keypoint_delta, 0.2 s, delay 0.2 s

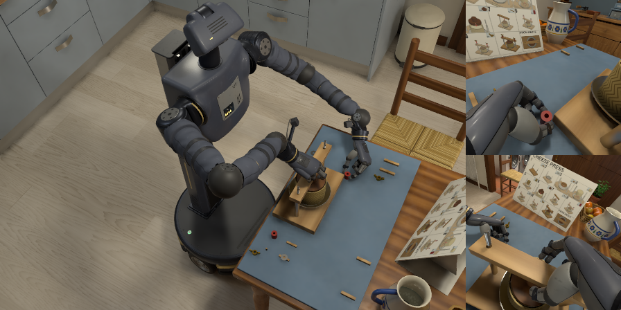R 174 1344 936, 14 95 26, 87 1 -50, 52, tips 15 13 125, 24 80 126, 7 80 126, -10 40 66, -21 39 59. L 334 1500 1022, -55 74 -38, -57 0 82, 7, tips 15 -31 124, 15 -62 125, 7 -44 66, -10 -40 59, -21 -40 53. Base. Camera 2295, -6 79 60, 100 8 0

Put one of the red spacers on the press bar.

R501473500503499498496499502t500500500i500501500m500500500r500500500l500500499 L500479500505501494497501505t501488496i502512496m500499496r500499499l500499498
